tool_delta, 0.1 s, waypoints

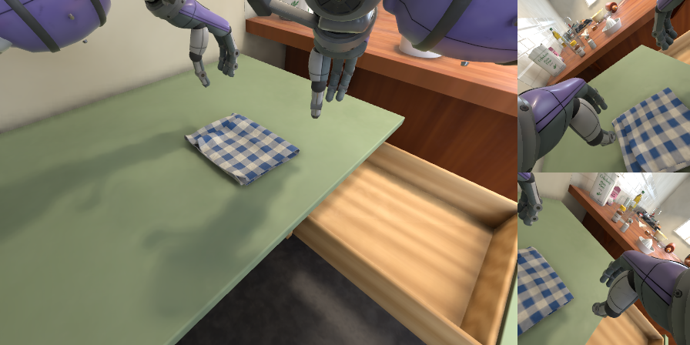R 106 201 366, 2 100 5, 40 -6 92, 42, tips 15 18 124, 21 75 125, 4 75 125, -13 76 122. L -84 201 473, 3 100 3, -69 4 -72, 45, tips 15 -17 124, 21 -77 125, 4 -77 125, -13 -78 122. Base. Head 6 46. Camera 1149, 0 72 70, 100 0 0

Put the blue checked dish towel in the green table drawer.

R509505505501500500499t500501500i500499500m500500500r500500500 L497489505500500500499t500500500i500499500m500501500r500501500 B500500500 E499500
